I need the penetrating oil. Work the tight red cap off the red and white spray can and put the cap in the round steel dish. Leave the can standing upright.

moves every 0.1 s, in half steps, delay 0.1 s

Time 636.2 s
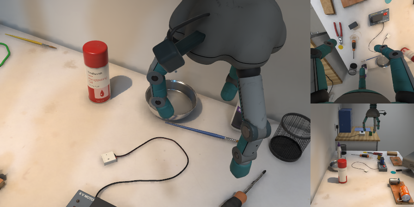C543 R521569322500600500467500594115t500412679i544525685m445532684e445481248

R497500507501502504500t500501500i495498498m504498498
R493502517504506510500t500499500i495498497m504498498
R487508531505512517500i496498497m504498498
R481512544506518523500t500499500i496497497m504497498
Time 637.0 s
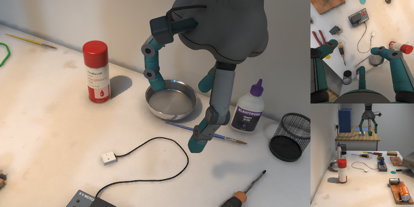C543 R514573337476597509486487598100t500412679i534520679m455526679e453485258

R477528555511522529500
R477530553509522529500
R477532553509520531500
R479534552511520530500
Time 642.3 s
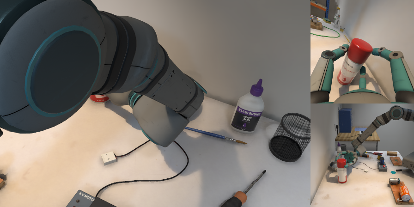C543 R472615413446505584584508553079t500445687i533523679m456528679e476529296

Ri501489499m501492499
Ri500487497m501489498
Ri498486497m501487498
R500494500
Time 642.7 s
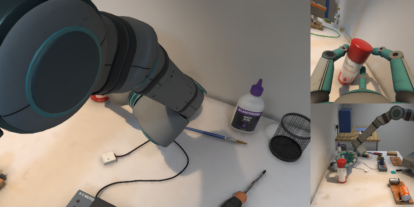C543 R472615414446505584584508553078t500444688i534521679m457527679e476530296

R500488500
hold
hold
hold
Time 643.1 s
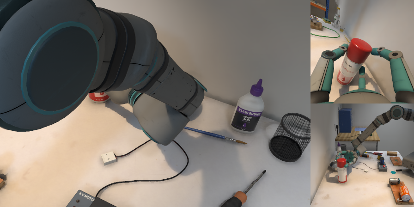C543 R472614414446505584584508553078t500443688i533520678m455525678e476529296

hold
Rt500523497i502498501m496502500
Rm494503500
Ri503495501m493503500
Rt500519497i504489500m493497500
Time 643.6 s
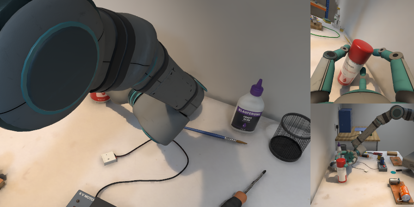C543 R472614414446505584584508553080t500451687i535527680m452531679e476529296

Rt500516497i496484497m498491500
Rt500517496i491483495m502486499
hold
R498502498
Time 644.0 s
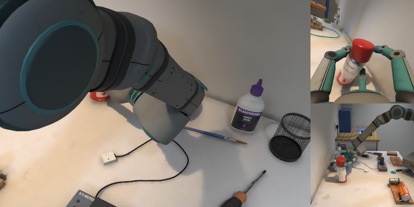C543 R472613414447505584584507553083t500452687i541523681m450530679e476528296

Rm506493500
Rm509490499
Ri491486496m509488499
Rm509484497
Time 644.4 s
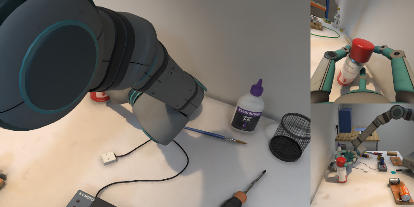C543 R472614413446505584584507553082t500452687i541523681m451530679e476528296

R500496500m504491499
R500480500t500512498i495492498m502495499
R502458502500500500500
R510444500497498494500i493491498
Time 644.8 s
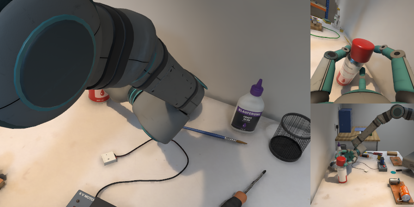C543 R472609414447505584585507553080t500454687i544524681m453526679e475525295

R516444497493496485500t500509498i491490497
R520456497492496475500i490490497
R520474497489494470500
R520484497486492466500
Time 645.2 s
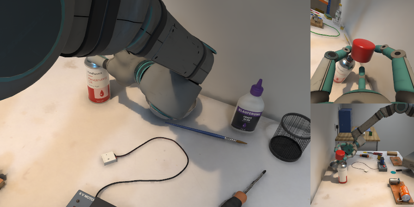C543 R476601413446520582583497556079t500455687i544525682m454525678e472515290

R522484498486494466500
R526486497486494466500
R528488495486494464500
R528488497486494464500
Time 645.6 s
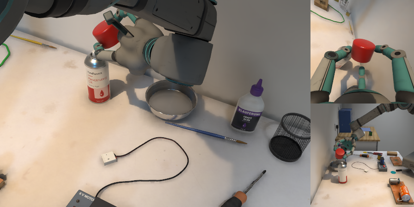C543 R482599411450542576577481561079t500455687i544525682m454525678e468509287

R528490497486494466500
R530492495486494466500
R532494494486494464500
R532492496486494464500
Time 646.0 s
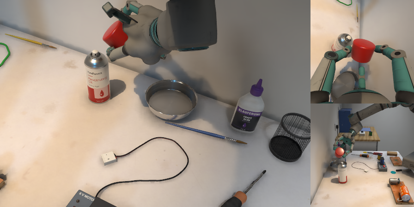C543 R488598410458559569569470566079t500455687i544525682m454525678e465505286

R532496494486494466500
R532498494488494466500
R533500494486494464500
R533502494486494464500
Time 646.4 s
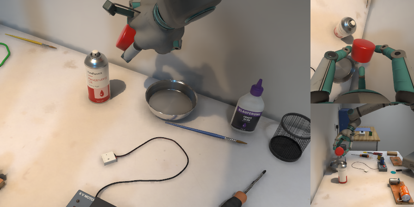C543 R497598409475576560554460574079t500455687i544525682m454525678e460502286

R532504494486494464500
R532506494486494464500
R532506496488494466500
R532508494488496466500
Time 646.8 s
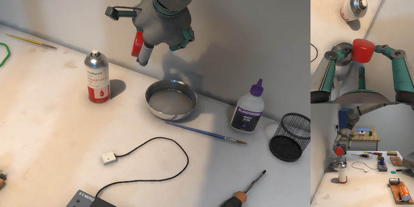C543 R504599407491585552540455580079t500455687i544525682m454525678e457502287

R529510493486496464500
R530512495486494464500
R530514495486494464500
R529516493488494464500
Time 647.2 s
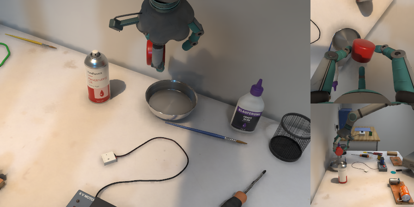C543 R513601406512589543524455586079t500455687i544525682m454525678e454502288

R525516494488494464500
R523518494488496464500
R522520496488496466500
R519522495486494466500
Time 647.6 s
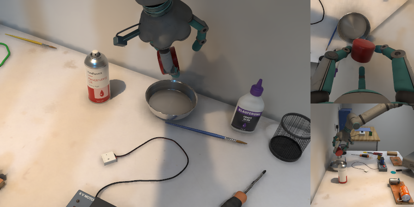C543 R520604405536586535507460592079t500455687i544525682m454525678e450503290

R519522495486494464500
R515524495488494464500
R513526496488494464500
R511528496488494466500
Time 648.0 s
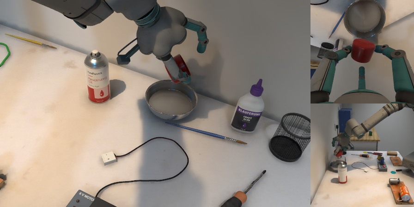C543 R524608404557577528492471595079t500455687i544525682m454525678e449507293

R510524496490494467500
R506520499493494473500
R502518500494496479500
R502518500496498487500
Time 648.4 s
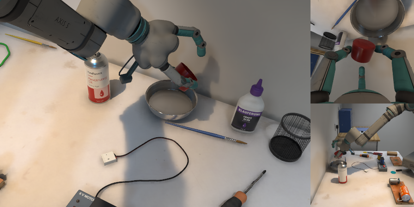C543 R526613403570566526484480597079t500455687i544525682m454525678e449512295

R502518500497498492500
R502508500
hold
hold
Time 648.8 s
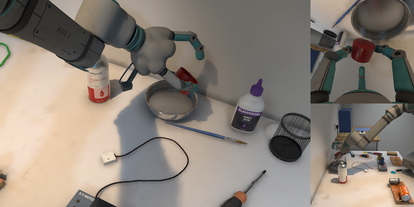C543 R527615403572564525482482597079t500455687i544525682m454525678e449514296

hold
R507502507
R513508516
R515524518
R513540516
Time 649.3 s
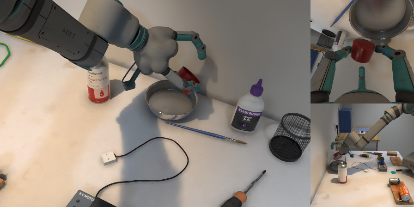C543 R529617405572564525482482597079t500455687i544525682m454525678e450515298

R508546511
R503542506
R502534502
R500526500
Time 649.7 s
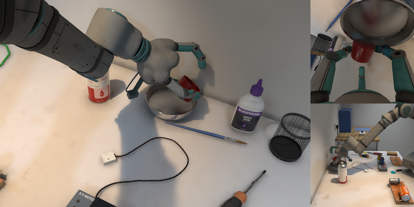C543 R530627407572564525482482597079t500455687i544525682m454525678e452523302

R500518498
R500514498
hold
hold
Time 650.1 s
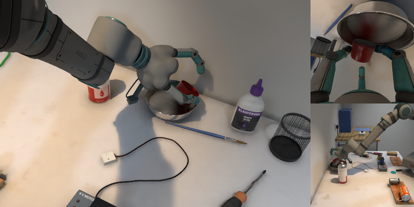C543 R530630407572564525482482597079t500455686i544525682m454525678e452525303

hold
Rt500499492i494498497m506498501
Rt500487490i505504496m496504500
Rt500484491i512507496m491507500
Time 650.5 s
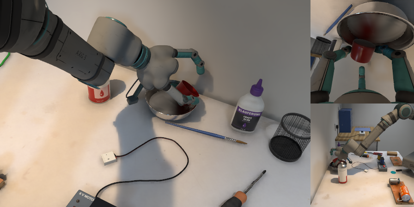C543 R530630407572564525482482597080t500451680i542526680m456525679e452525303

Rt500481492i515507497
Rt500491500i508504500
Rt500498503i502501501
Rt500503504
